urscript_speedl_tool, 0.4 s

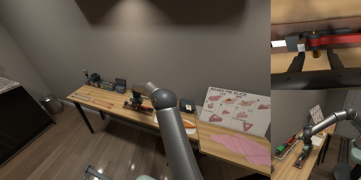R 11 630 576, 0 100 0, 94 0 -35, 51. Camera 687, 0 60 80, 100 0 0

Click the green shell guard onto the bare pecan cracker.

speedl(in_tool([0.030, 0.044, -0.149, 0.00, 0.00, 0.28]), a=5)
rq_move(80)
